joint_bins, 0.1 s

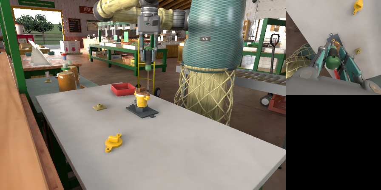R joints 94 40 91 104 -86 -93 42, 731 -113 249, 0 0 -100, 38 -92 0, 28. Torso joints 700. Camera 1374 209 331, -84 -45 -32, -48 88 2

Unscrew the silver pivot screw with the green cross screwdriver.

127 127 128 128 127 127 88 34 131
